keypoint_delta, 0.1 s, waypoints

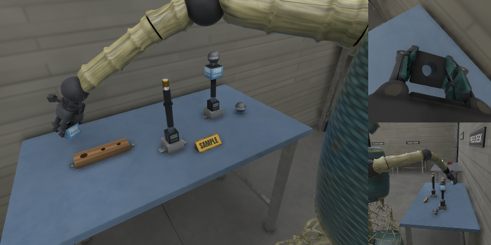R -496 437 721, -54 78 30, 48 -1 88, 57. Base. Camera 526, -3 53 85, 100 6 0

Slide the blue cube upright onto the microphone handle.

R592420481507500529521499508 B500500501
